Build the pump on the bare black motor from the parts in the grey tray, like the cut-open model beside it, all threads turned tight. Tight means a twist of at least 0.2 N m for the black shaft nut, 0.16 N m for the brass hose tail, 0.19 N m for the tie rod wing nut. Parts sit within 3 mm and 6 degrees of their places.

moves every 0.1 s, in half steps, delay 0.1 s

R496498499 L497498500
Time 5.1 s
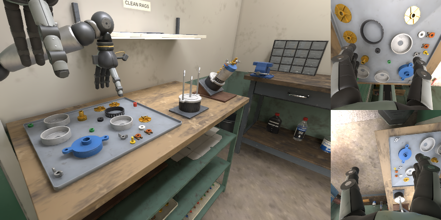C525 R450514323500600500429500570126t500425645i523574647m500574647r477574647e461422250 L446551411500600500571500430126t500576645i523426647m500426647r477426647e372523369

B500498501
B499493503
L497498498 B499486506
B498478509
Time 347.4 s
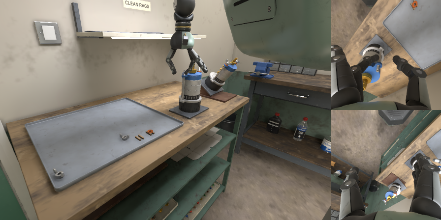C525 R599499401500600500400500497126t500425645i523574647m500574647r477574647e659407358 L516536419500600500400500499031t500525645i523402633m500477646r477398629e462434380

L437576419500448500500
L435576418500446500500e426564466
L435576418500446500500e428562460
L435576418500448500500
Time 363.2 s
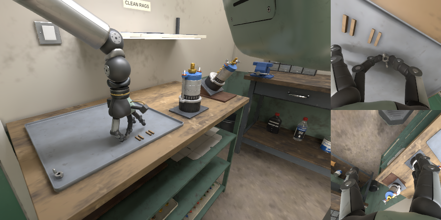C525 R599499401500600500400500497126t500425645i523574647m500574647r477574647e659407358 L466583374500600500461500408013t500515644i523403634m500485646r477403634e417469338

Li500507505r500507505
Lr500507504
Li500504503r500507504
Li500505503r500507504
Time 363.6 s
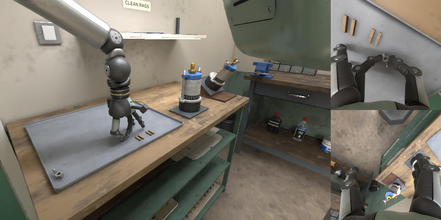C525 R599499401500600500400500497126t500425645i523574647m500574647r477574647e659407358 L466583374500600500461500408013t500515644i523410639m500485646r477411639e417469338

L501496498r500507504
L501492498i500502501r500507504
L501480498i500502501r500506503
L503462500
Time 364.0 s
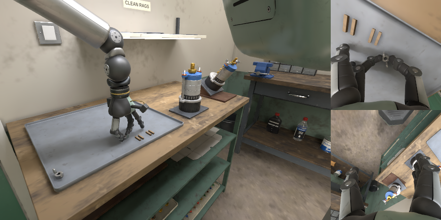C525 R599499401500600500400500497126t500425645i523574647m500574647r477574647e659407358 L466582374500600500461500408013t500516644i523414642m500485646r477419644e417469338

L506430502500502500500i500503501r500503501
L511404508500506500500
L531402532499520502500i500503501
L554414555499534502500i500504502e530460572
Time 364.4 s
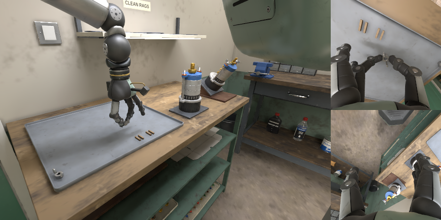C525 R599499401500600500400500497126t500425645i523574647m500574647r477574647e659407358 L468566376501600500458501409013t500516644i523417643m500485646r477423645e415465335

L570426571499542502500i500505502e546456595
L575432577500546500500e557446596
L575436574500548500500e566432590
L575434574500548500500e575428584
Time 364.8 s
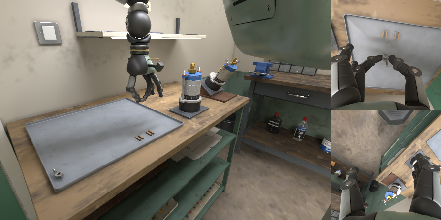C525 R599499402500600500400500497126t500425645i523574647m500574647r477574647e658407359 L483550392500600500431500428013t500516644i523422645m500485646r477423645e424455352

L574436572500546500500e579434572
L575434574500546500500e583434563
L572434575500546500500e584442554
L574434576501546498500e586450548
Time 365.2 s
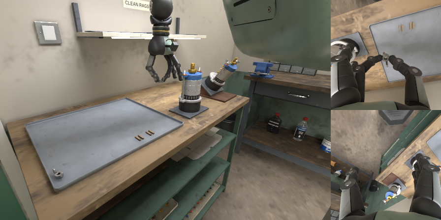C525 R599499401500600500400500497126t500425645i523574647m500574647r477574647e659407358 L499536408500600500410500457013t500516644i523423645m500485646r477423645e441440368

L575440577501546498500
L577446578500546500500
L581458583500544500500
L581472583501538498500
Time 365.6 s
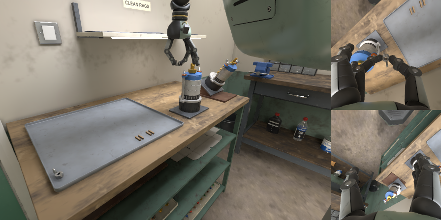C525 R599499401500600500400500497126t500425645i523574647m500574647r477574647e659407358 L516523426500600499400500491013t500516644i523423645m500485646r477423645e461430377

L584484586501536498500
L582494584503534500500
L581504583503532500500
L569514573502526501500
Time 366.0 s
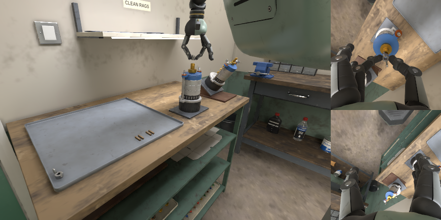C525 R599499401500600500400500497126t500425645i523574647m500574647r477574647e659407358 L535521445500600499402500518013t500516644i523423645m500485646r477423645e488430385

L546528546503518500500
L517540517503508500500
L496530502
hold
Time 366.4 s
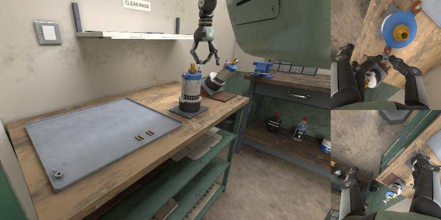C525 R600499401500600500400500497126t500425645i523574647m500574647r477574647e659407358 L544528453500600499404500529013t500516644i523423645m500485646r477423645e508439388

L495498497
hold
hold
hold
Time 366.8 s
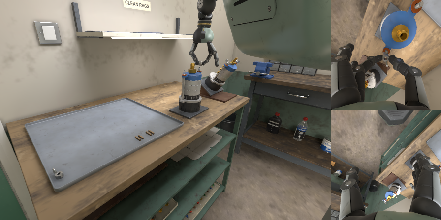C525 R599499401500600500400500497126t500425645i523574647m500574647r477574647e659407358 L543528453500600500404500529013t500516644i523423645m500485646r477423645e508440388

L495498497
L493498495
hold
hold
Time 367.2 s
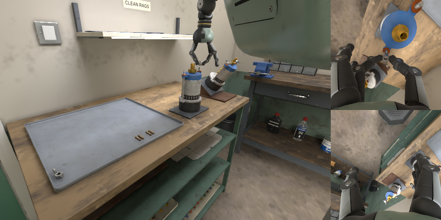C525 R599499401500600500400500497126t500425645i523574647m500574647r477574647e659407358 L543528453500600500404500529013t500516644i523423645m500485646r477423645e507440388

hold
L498500496
L496504495
L495506494
L496508495
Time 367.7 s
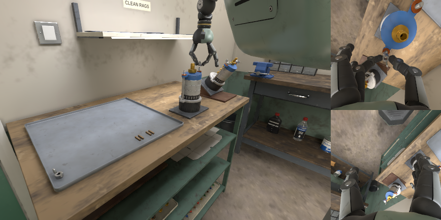C525 R599499401500600500400500497126t500425645i523574647m500574647r477574647e659407358 L543529453500600500404500529013t500516644i523423645m500485646r477423645e507440388

L498508496
L498508496
L498508496
L498510496t500494498m500507498
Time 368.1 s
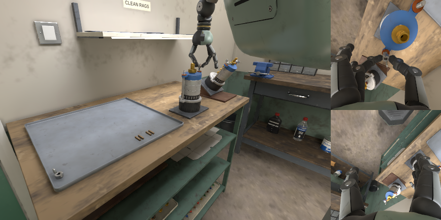C525 R599499401500600500400500497126t500425645i523574647m500574647r477574647e659407358 L543531453500600500404500529013t500516644i523423645m500485646r477423645e507441388

L498510496
L498508496
L498508496
hold
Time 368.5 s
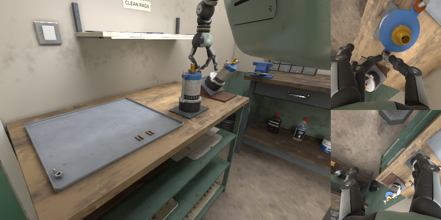C525 R599499401500600500400500497126t500425645i523574647m500574647r477574647e659407358 L543533453500600500404500529013t500515644i523423645m500485646r477423645e507442389

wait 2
Lt500496498m500506498
Lt500499499m500502499
Lt500501500m500499500
hold
Lt500501500m500499500
Lm500499500
Lt500503500m500497500
Lt500508500i500492496m500493500r500492496
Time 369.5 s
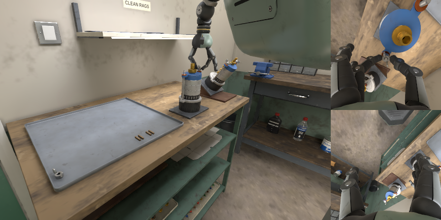C525 R599499401500600500400500497126t500425645i523574647m500574647r477574647e659407358 L543534453500600500404500529016t500518645i523423645m500484646r477423645e507443389

Lt500512500i500486492m500490500r500484491
L498498496t500509500i500486492r500483491
Li500484490r500484490
Li500488492r500489492
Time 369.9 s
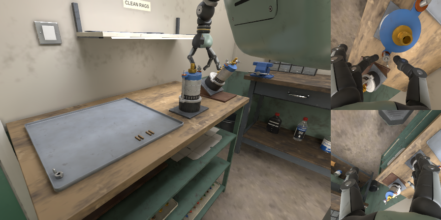C525 R599499401500600500400500497126t500425645i523574647m500574647r477574647e659407358 L543534453500600500404500529035t500527645i523410638m500475646r477407637e507443389

Li500490493r500493494
L498496496
L495494494i500497497
L485492482r500497497
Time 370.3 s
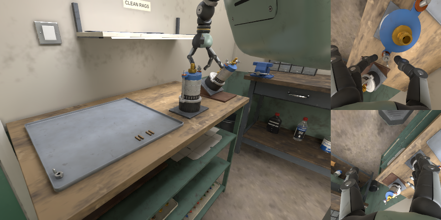C525 R599499401500600500400500497126t500425645i523574647m500574647r477574647e659407358 L543534453500600500404500529037t500529645i523398630m500474646r477400631e507443389

L474490474
L462490481
L455492495
L459496513
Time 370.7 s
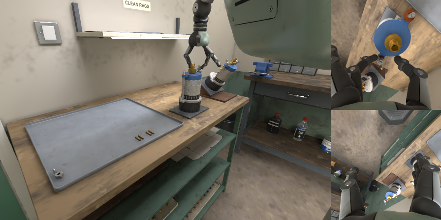C525 R599499401500600500400500497126t500425645i523574647m500574647r477574647e659407358 L537532450500600500404500529039t500529645i523398629m500472646r477400631e499439389

L467498526m500501500
L484500533m500502500
L502498533
L519498525m500503500
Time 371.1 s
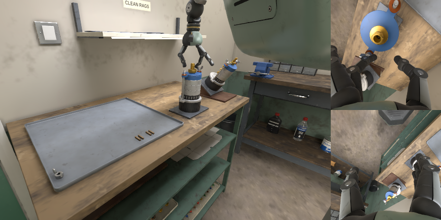C525 R599499401500600500400500497126t500425645i523574647m500574647r477574647e659407358 L532532456500600500404500529039t500529645i523398629m500472647r477400631e500441389

L530498516
L537500499
L534502482
L522502469m500497501
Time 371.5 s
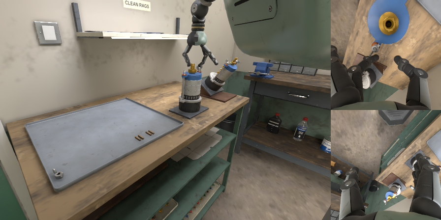C525 R599499401500600500400500497126t500425645i523574647m500574647r477574647e659407358 L539532459500600500404500529035t500529645i523398629m500476646r477400631e511445389

L509500460m500496501
L491498460
L476498464m500497500
L466498476m500498500
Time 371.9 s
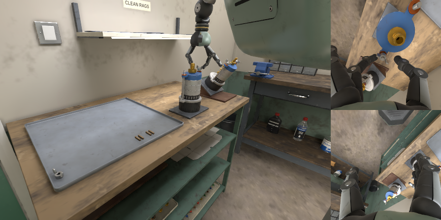C525 R599499401500600500400500497126t500425645i523574647m500574647r477574647e659407358 L540532452500600500404500529038t500529645i523398629m500473647r477400631e504442389

L462498491
L464498509
L471500524m500502499
L487500530m500504499
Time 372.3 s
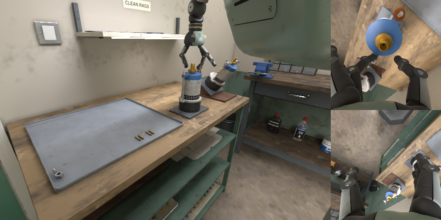C525 R599499401500600500400500497126t500425645i523574647m500574647r477574647e659407358 L533532452500600500404500529042t500529645i523398629m500469647r477400631e496440389

L500500534
L518500530m500503500
L531498519m500503500e566518497
L536498501e544510497
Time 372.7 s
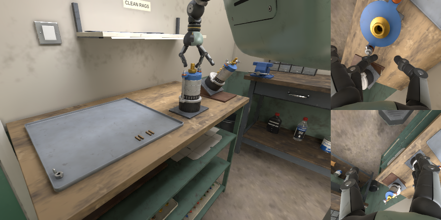C525 R599499401500600500400500497126t500425645i523574647m500574647r477574647e659407358 L534532459500600500404500529036t500529645i523398629m500475646r477400631e506445389

L535498485
L523502470m500498500
L512500462m500497500
L499498473m500497501
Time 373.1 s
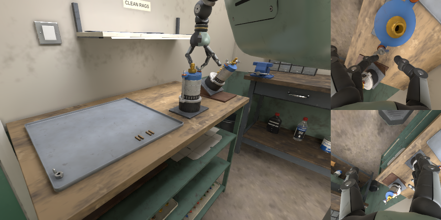C525 R600499401500600500400500497126t500425645i523574647m500574647r477574647e659407358 L541532456500600500404500529035t500529645i523398629m500476646r477400631e510444389

Lm500497501
L498498496m500497501
hold
L497498493m500499500
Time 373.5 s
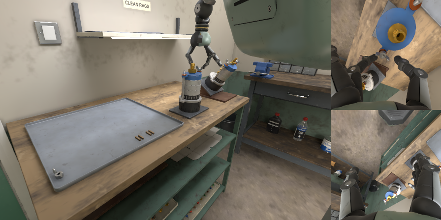C525 R599499401500600500400500497126t500425645i523574647m500574647r477574647e659407358 L541532454500600500404500529039t500529645i523398629m500472647r477400631e506443389

L489498480m500501499
L479498471
L467498477
L461498490
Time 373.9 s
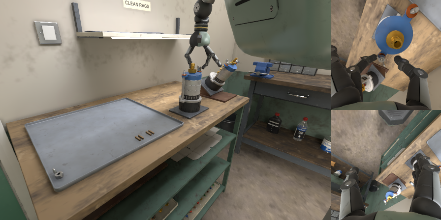C525 R600499401500600500400500497126t500425645i523574647m500574647r477574647e659407358 L539532451500600500404500529039t500529645i523398629m500472646r477400631e501441389

L464500506m500502500
L472500519m500503500
L484500530
L498500535m500504500
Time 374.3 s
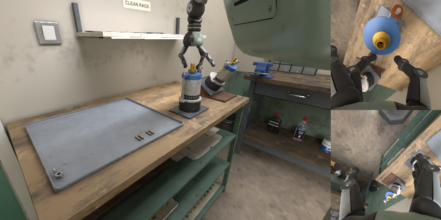C525 R599499401500600500400500497126t500425645i523574647m500574647r477574647e659407358 L532532454500600500404500529040t500529645i523398629m500471647r477400631e497441389

L517498529
L528498519m500503500
L535500502
L536500486m500498500
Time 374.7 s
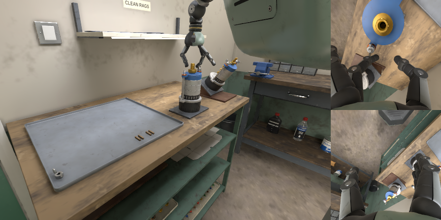C525 R599499401500600500400500497126t500425645i523574647m500574647r477574647e659407358 L536532460500600500404500529034t500529645i523398629m500477646r477400631e509446389

L527500472m500497500
L512500462m500496500
L494498459m500496500
L480498462m500496501
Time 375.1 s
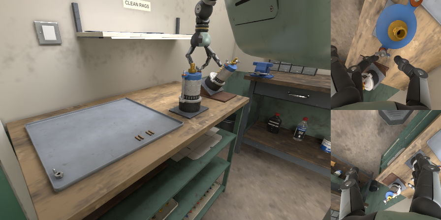C525 R600499401500600500400500497126t500425645i523574647m500574647r477574647e659407358 L541533455500600500404500529036t500529645i523398629m500475646r477400631e508444389

L468498473m500497501
L463498486
L463500504
L469500520
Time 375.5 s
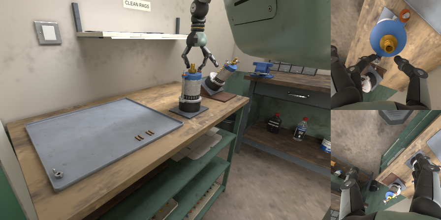C525 R599499401500600500400500497126t500425645i523574647m500574647r477574647e659407358 L535532451500600500404500529041t500529645i523398629m500470647r477399631e496441389

L482500529m500503499
L497500532m500504499
L514498532m500503499
L526498523m500503499
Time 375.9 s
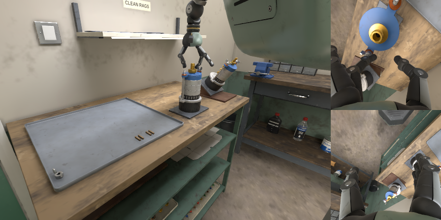C525 R599499401500600500400500497126t500425645i523574647m500574647r477574647e659407358 L532533457500600499404500529040t500529645i523398629m500471647r477399631e501444390

L534498507m500502500
L537500489
L527502472m500498501
L515498464m500497501
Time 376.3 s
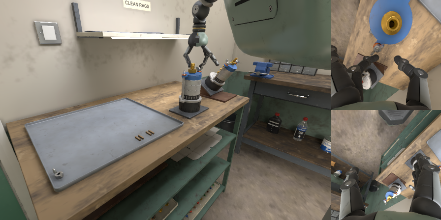C525 R600499402500600500400500497126t500425645i523574647m500574647r477574647e659407358 L540533459500600500404500529035t500529645i523398629m500476646r477399631e512447389

L504486473m500497501
L499476487m500497501
L501476491
L505482489m500499500
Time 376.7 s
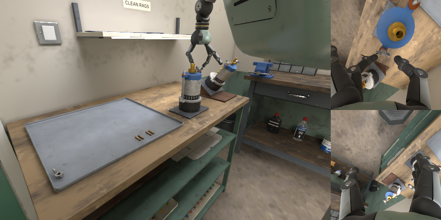C525 R599499401500600500400500497126t500425645i523574647m500574647r477574647e659407358 L541530455500600500404500529038t500529645i523398629m500473647r477399631e507444389

L506488487
L505492489m500500499
L501496491
hold
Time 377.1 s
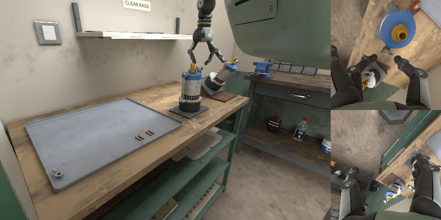C525 R599499401500600500400500497126t500425645i523574647m500574647r477574647e659407358 L543528453500600500404500529038t500529645i523398629m500473647r477399631e507442389

L498498496
hold
Lt500499500m500501500r500498498
L498498496500498500500t500496500m500504500
L498498496500496500500
L496500495500494500500t500496500m500504500
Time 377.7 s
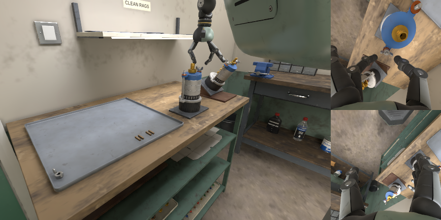C525 R599499401500600500400500497126t500425645i523574647m500574647r477574647e659407358 L543527453500600500404500528037t500528645i523398629m500474646r477400631e507442389

L496498495500494500500i500501501m500503500r500498498
L498498496501498498500t500495499i500504503m500508498r500501501
L498496496501504498500t500501500i500499500m500499500r500497498
L498494496500506500500t500497499i500500501m500504499r500498498
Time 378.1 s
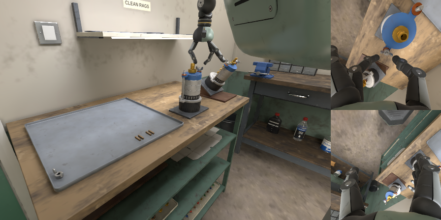C525 R599499401500600500400500497126t500425645i523574647m500574647r477574647e659407358 L543527453500600500403500525028t500524645i523399630m500479646r477400632e507442389

L496488495500506500500t500501500i500498498m500497501r500497497
L489474485500506500500t500500501r500497497
L475462473500508500500t500501501i500499499m500498501e462458491
L452472447500514500500i500498498e419450487
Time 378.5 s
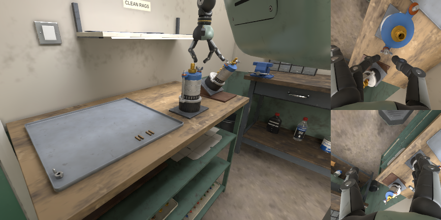C525 R600499401500600500400500497126t500425645i523574647m500574647r477574647e659407358 L543525452500600500404500529027t500523644i523400631m500479646r477401632e505439388

L432492423500520500500e386458481
L418504411500524500500i500496496e375468473
L416514407498528499500i500496496e385480469
L419526407498534499500i500496496
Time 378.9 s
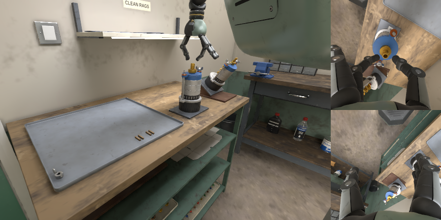C525 R599499401500600500400500497126t500425645i523574647m500574647r477574647e659407358 L529522438500600501409499542028t500524645i523401632m500478646r477400632e482429384

L423538407498536499500r500496496
L424542410497536500500
L422544409497536500500r500497497
L421542411500536500500
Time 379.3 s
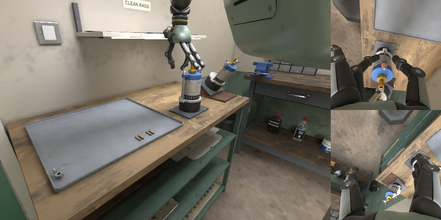C525 R599499401500600500400500497126t500425645i523574647m500574647r477574647e659407358 L512529419500600500424500564028t500524645i523401632m500478646r477400632e458429376

L419544409500536500500
L424542410498536499500r500497498
L425542411497538500500e422542441
L424542413499536502500r500496497e423548432
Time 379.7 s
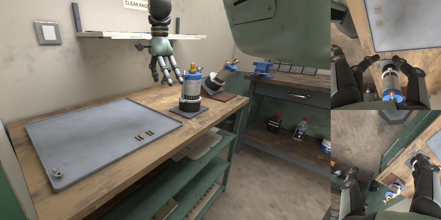C525 R599499401500600500400500497126t500425645i523574647m500574647r477574647e659407358 L494539400501600500444500583028t500524645i523401632m500478646r477400632e439434363

L424544413500536500500r500498498e422562419
L424542413500536500500e428562408
L424542410500536500500e434568393
L424542410500536500500r500498498e443570379
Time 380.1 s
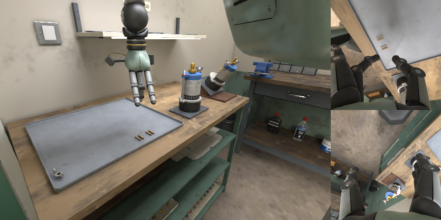C525 R599499401500600500400500497126t500425645i523574647m500574647r477574647e659407358 L477549381501600500469500595028t500524645i523401632m500478646r477399630e421447345

L425544411500538500500e454572370
L427544412499538502500e470564365
L425544411499538502500e484554359
L427542412500536500500e498530360
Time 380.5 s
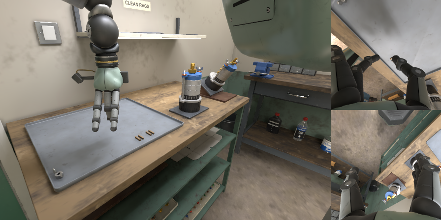C525 R599499401500600500400500497126t500425645i523574647m500574647r477574647e659407358 L460559362501600500497500600028t500524645i523401632m500478646r477399631e410462315

L427542412500536500500e510508368
L426540414500536503500e519498379
L433536424502532501500
L452532442500524500500
